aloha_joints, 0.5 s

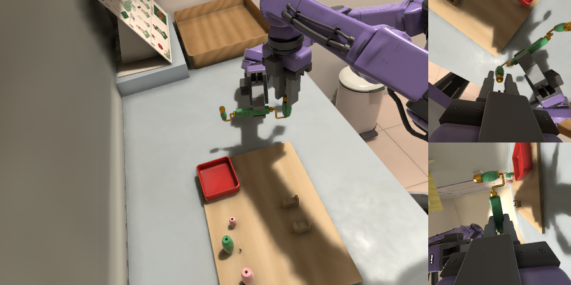R joints 72 35 107 86 -7 -54 23, 540 51 109, -8 100 -2, 0 -2 -100, 19. L joints 133 21 68 88 95 109 -110, 475 49 147, 0 1 -100, 72 -69 0, 26. Torso joints 592. Base. Camera 476 623 604, 23 -67 -71, -97 -15 -18
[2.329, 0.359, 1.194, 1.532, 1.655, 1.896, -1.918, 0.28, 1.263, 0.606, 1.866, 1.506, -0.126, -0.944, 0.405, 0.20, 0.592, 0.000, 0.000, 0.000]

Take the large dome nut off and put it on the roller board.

[2.343, 0.350, 1.175, 1.524, 1.679, 1.888, -1.643, 0.00, 1.263, 0.607, 1.867, 1.508, -0.125, -0.943, 0.405, 0.00, 0.591, 0.000, 0.000, 0.000]
